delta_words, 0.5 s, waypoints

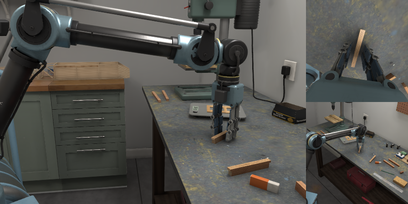R 231 329 808, 0 100 0, 70 0 -71, 38. Camera 354, 0 28 96, 100 0 0

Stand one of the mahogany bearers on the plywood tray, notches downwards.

R right 0 close 38
